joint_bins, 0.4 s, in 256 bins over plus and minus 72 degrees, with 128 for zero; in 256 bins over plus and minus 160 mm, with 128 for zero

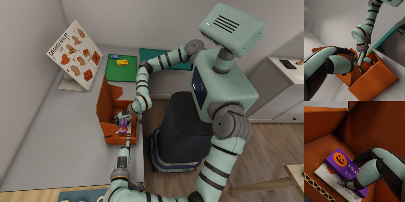R joints 72 18 -67 99 63 -117 124, 489 60 785, 0 -1 -100, 100 1 0, 40, tips 14 12 105, 18 65 105, 3 65 105. L joints 29 51 -3 91 157 -99 -44, 468 238 882, 0 -65 -76, 0 76 -65, 0, tips 27 -66 79, 24 -92 102, 5 -33 53. Torso joints 174. Base. Camera 454 449 1486, -16 -61 -78, -99 7 14

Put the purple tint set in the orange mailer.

128 128 128 128 127 129 128 148 128 118 129 128 135 129 128 134 129 128 128 128 128 128 128 128 0 128 128 128 128 128 128 128 128 128 128 128 128 128
